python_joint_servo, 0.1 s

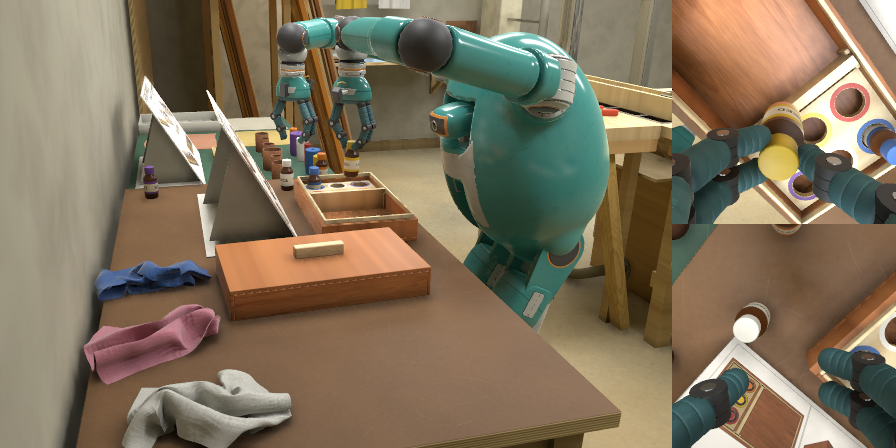R joints 105 61 -76 97 101 -91 -77, 499 -168 152, 0 -1 -100, -72 69 -1, 42, tips 0 -30 146, 12 29 146, -12 29 147. L joints 114 47 -76 108 -75 89 42, 404 32 174, 0 1 -100, 72 -69 0, 14, tips 0 15 145, 12 -16 146, -12 -16 147. Torso joints 454. Base. Camera 779 1414 502, -22 -91 -34, -97 24 0
right.servo_j([1.838, 1.063, -1.323, 1.693, 1.758, -1.582, -1.345])
right.gripper.move(0.042)
right.move_thumb(0.000, -0.030, 0.146)
right.move_index(0.012, 0.029, 0.146)
right.move_middle(-0.012, 0.029, 0.147)
left.servo_j([1.996, 0.817, -1.323, 1.879, -1.303, 1.555, 0.733])
left.gripper.move(0.014)
left.move_thumb(0.000, 0.015, 0.145)
left.move_index(0.012, -0.016, 0.146)
left.move_middle(-0.012, -0.016, 0.147)
torso.move(0.454)
base.move(0.000, 0.000, 0.000)

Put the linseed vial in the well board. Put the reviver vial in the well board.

right.servo_j([1.823, 1.100, -1.321, 1.675, 1.751, -1.585, -1.402])
right.move_thumb(0.000, -0.031, 0.146)
right.move_middle(-0.012, 0.030, 0.147)
left.servo_j([2.010, 0.727, -1.337, 1.806, -1.319, 1.542, 0.748])
left.gripper.move(0.000)
left.move_thumb(0.000, 0.000, 0.138)
left.move_index(0.012, -0.004, 0.142)
left.move_middle(-0.012, -0.002, 0.141)
